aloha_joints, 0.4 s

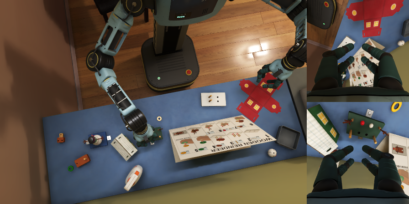R joints 47 46 -40 88 57 -82 -81, 595 -292 855, 35 11 -93, -27 96 1, 19, tips 18 -17 131, 19 17 131, -19 17 131, -19 -18 131. L joints 44 62 -26 116 -96 102 73, 450 266 968, 16 -22 -96, 86 51 3, 17, tips 18 17 131, 19 -16 131, -19 -17 131, -19 16 131. Torso joints 641. Base. Camera 607 -270 1869, -18 4 -98, 20 98 0
[0.771, 1.074, -0.459, 2.032, -1.683, 1.778, 1.271, 0.15, 0.018, 0.017, 0.131, 0.019, -0.016, 0.131, -0.019, -0.017, 0.131, -0.019, 0.016, 0.131, 0.818, 0.804, -0.693, 1.531, 0.998, -1.425, -1.406, 0.17, 0.018, -0.017, 0.131, 0.019, 0.017, 0.131, -0.019, 0.017, 0.131, -0.019, -0.018, 0.131, 0.641, 0.000, 0.000, 0.000]

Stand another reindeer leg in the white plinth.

[0.771, 1.074, -0.459, 2.032, -1.683, 1.778, 1.271, 0.15, 0.018, 0.017, 0.131, 0.019, -0.016, 0.131, -0.019, -0.017, 0.131, -0.019, 0.017, 0.131, 0.795, 0.785, -0.703, 1.409, 0.978, -1.332, -1.477, 0.17, 0.018, -0.017, 0.132, 0.019, 0.017, 0.131, -0.019, 0.017, 0.131, -0.019, -0.017, 0.131, 0.641, 0.000, 0.000, 0.000]
